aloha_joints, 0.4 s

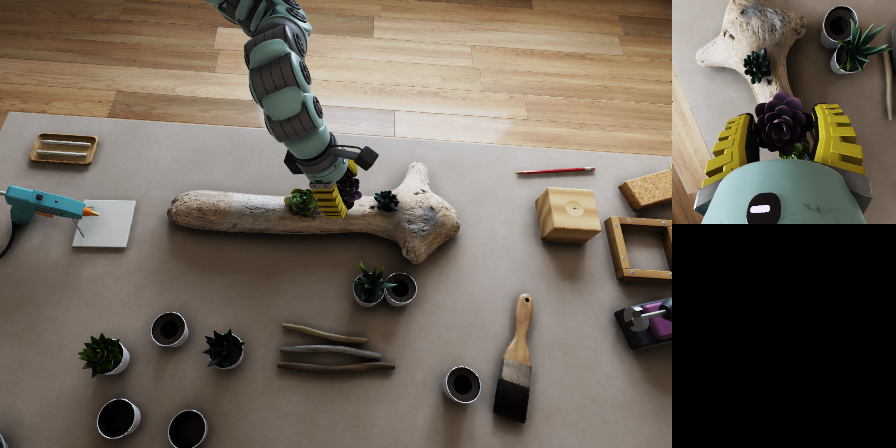R joints -41 10 -32 22 -36 -38 -69, 330 433 140, -23 34 -91, 82 57 1, 57. Torso joints 595. Camera 613 692 812, -31 -29 -90, -74 67 4
[-0.708, 0.181, -0.561, 0.378, -0.631, -0.656, -1.204, 0.65, 0.595]

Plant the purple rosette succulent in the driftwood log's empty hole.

[-0.719, 0.169, -0.558, 0.371, -0.609, -0.657, -1.326, 0.61, 0.595]
